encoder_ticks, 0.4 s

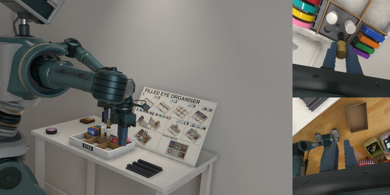R joints 106 81 -119 136 -98 79 58, 298 -302 160, 0 0 -100, -5 -100 0, 13. L joints 96 22 -116 97 -87 66 -74, 442 73 109, 0 0 -100, -54 84 1, 19. Torso joints 403. Base. Camera -296 -1292 604, 56 80 -23, 83 -56 7
3255,2974,694,3599,937,2948,2707,13,3142,2296,723,3151,1061,2796,1206,19,403,0,0,2048

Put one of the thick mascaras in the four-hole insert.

3255,2974,694,3599,937,2948,2707,13,3132,2293,719,3145,1053,2788,1207,14,403,0,0,2048
